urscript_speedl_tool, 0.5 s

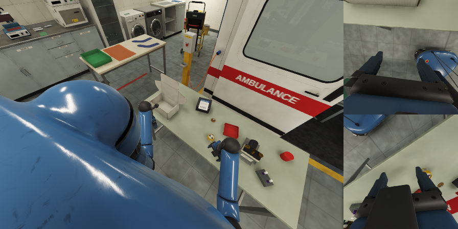R 272 732 245, -1 98 17, -46 -16 87, 80. L -156 735 477, 1 99 16, 66 11 -74, 94. Base. Camera 827, 0 80 60, 100 0 0

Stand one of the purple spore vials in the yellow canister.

speedl(in_tool([-0.072, -0.105, -0.022, -0.12, 0.01, 1.93]), a=5) # right
rq_move(95) # right
speedl(in_tool([0.000, 0.000, 0.000, 0.00, 0.00, 0.00]), a=5) # left
rq_move(0) # left
set_base([0.000, 0.000, 0.000])
